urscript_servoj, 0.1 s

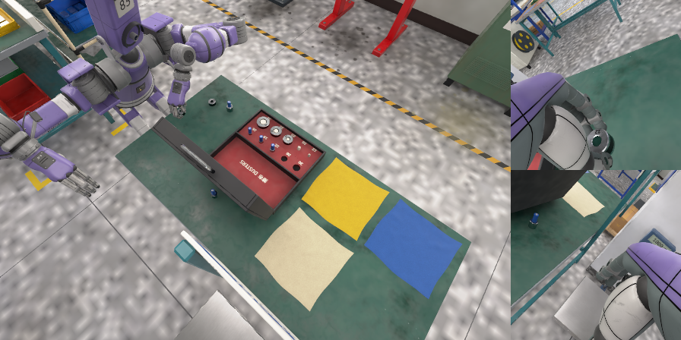R joints 141 86 -60 102 -84 96 -172, 440 -420 242, 0 0 -100, 98 18 0, 96, tips 15 -12 123, 21 106 124, 4 106 125, -13 107 122. L joints 137 43 -76 132 94 -66 27, 379 -3 130, 0 -1 -100, -39 92 -1, 23, tips 15 -27 124, 24 -65 126, 6 -65 125, -10 -42 56. Torso joints 263. Base. Camera 1053 -302 919, -30 33 -89, 75 66 -1
servoj([2.4624, 1.4995, -1.0558, 1.7786, -1.4642, 1.6777, -2.9966]) # right
rq_move(0) # right
set_thumb([0.015, -0.012, 0.123]) # right
set_index([0.021, 0.106, 0.124]) # right
set_middle([0.004, 0.106, 0.125]) # right
set_ring([-0.013, 0.107, 0.122]) # right
servoj([2.3850, 0.7427, -1.3203, 2.3089, 1.6414, -1.1595, 0.4785]) # left
rq_move(195) # left
set_thumb([0.015, -0.027, 0.124]) # left
set_index([0.024, -0.065, 0.126]) # left
set_middle([0.006, -0.065, 0.125]) # left
set_ring([-0.010, -0.042, 0.056]) # left
set_torso([0.263])
set_base([0.000, 0.000, 0.0000])

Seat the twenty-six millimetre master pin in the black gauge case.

servoj([2.4644, 1.4980, -1.0544, 1.7781, -1.4651, 1.6809, -2.9959]) # right
servoj([2.3740, 0.8863, -1.3081, 2.3089, 1.7138, -1.1687, 0.3438]) # left
rq_move(235) # left
set_thumb([0.017, -0.044, 0.119]) # left
set_index([0.022, -0.055, 0.122]) # left
set_middle([0.006, -0.059, 0.123]) # left
set_base([0.000, 0.000, -0.0001])
